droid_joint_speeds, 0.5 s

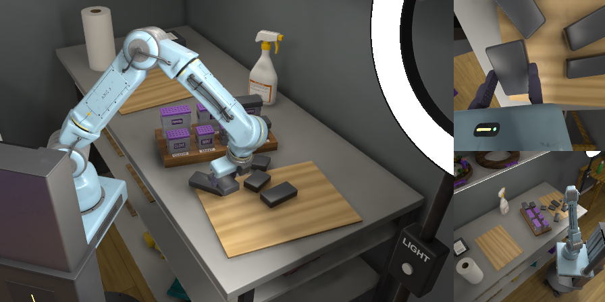R joints 68 33 -29 98 4 82 -1, 118 -471 117, 21 23 -95, 75 -66 1, 53. Torso joints 586. Base. Camera -869 -665 936, 79 17 -59, 23 -97 3

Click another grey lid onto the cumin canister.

[-0.41, -0.09, 0.22, -0.17, -0.49, 0.20, -0.23, 0.39, 0.000, 0.000, 0.000, 0.000]
